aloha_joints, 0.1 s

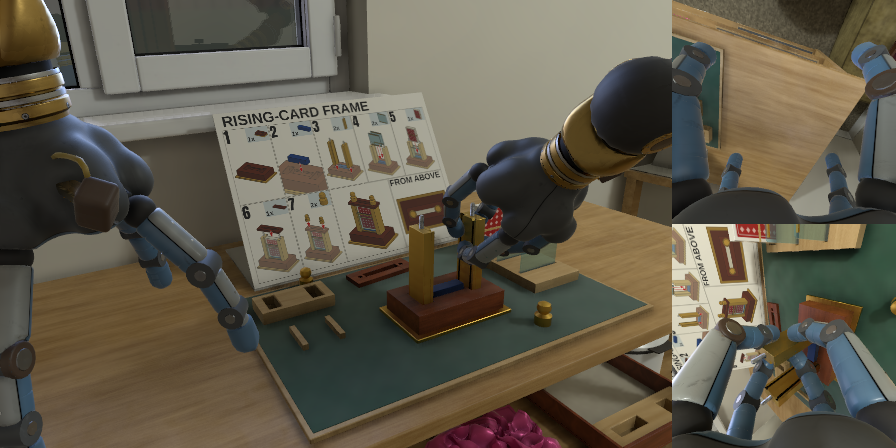R joints 83 56 -136 113 -13 -54 -50, 604 -320 865, 73 -7 -68, -40 76 -51, 22, tips 0 -21 178, 21 -1 178, -1 20 178, -20 2 178. L joints 62 36 -98 111 40 -97 13, 547 143 906, 1 -10 -100, -83 56 -7, 195, tips 0 110 179, 110 0 179, 0 -110 179, -110 0 179. Torso joints 521. Base. Camera 154 155 1127, 81 -47 -35, -52 -85 -5
[1.086, 0.629, -1.705, 1.932, 0.695, -1.700, 0.222, 1.00, 0.000, 0.110, 0.179, 0.110, 0.000, 0.179, 0.000, -0.110, 0.179, -0.110, 0.000, 0.179, 1.456, 0.981, -2.369, 1.973, -0.228, -0.950, -0.870, 0.11, 0.000, -0.021, 0.178, 0.021, -0.001, 0.178, -0.001, 0.020, 0.178, -0.020, 0.002, 0.178, 0.521, 0.000, 0.000, 0.000]

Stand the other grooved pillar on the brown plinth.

[1.086, 0.629, -1.706, 1.932, 0.695, -1.700, 0.222, 1.00, 0.000, 0.110, 0.179, 0.110, 0.000, 0.179, 0.000, -0.110, 0.179, -0.110, 0.000, 0.179, 1.455, 0.981, -2.369, 1.973, -0.228, -0.950, -0.870, 0.04, 0.000, -0.020, 0.178, 0.020, 0.000, 0.178, 0.000, 0.019, 0.178, -0.019, 0.001, 0.178, 0.521, 0.000, 0.000, 0.000]
